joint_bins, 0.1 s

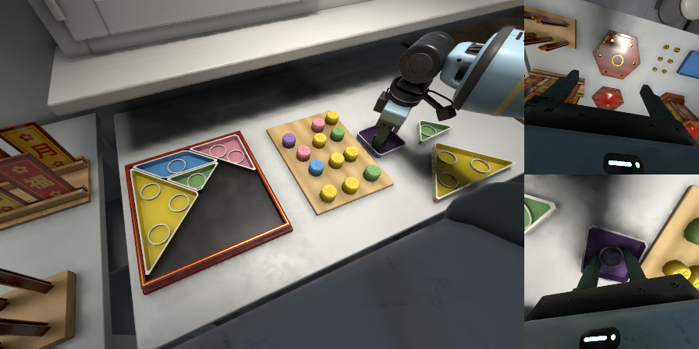R joints 103 74 -78 98 83 -84 -9, 483 -470 16, -1 0 -100, -54 84 0, 42. L joints 35 113 12 89 114 -102 4, 405 561 308, 0 0 -100, 0 100 0, 110. Torso joints 305. Base. Head -23 55. Camera 211 -28 455, 53 -22 -82, -39 -92 0

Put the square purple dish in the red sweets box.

131 129 131 129 130 122 128 79 128 128 128 128 128 128 128 255 128 128 128 128 128 128
